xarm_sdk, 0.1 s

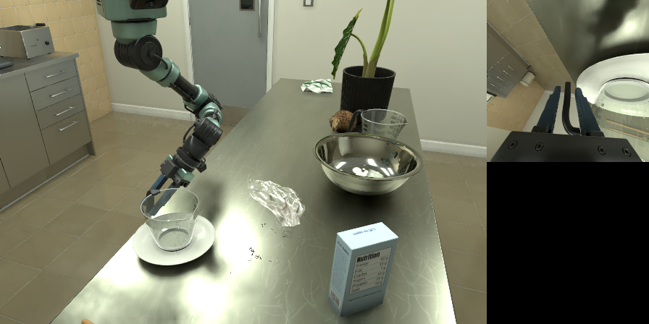R 266 -62 54, -4 -68 -73, 92 26 -29, 29. Camera 1085 -195 600, -79 39 -47, 44 90 0
arm.set_servo_cartesian([266.4, -62.1, 54.2, -158.7, 38.0, 119.1])
arm.set_gripper_position(305)

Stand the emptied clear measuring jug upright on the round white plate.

arm.set_servo_cartesian([266.9, -61.2, 56.2, -158.6, 38.0, 119.1])
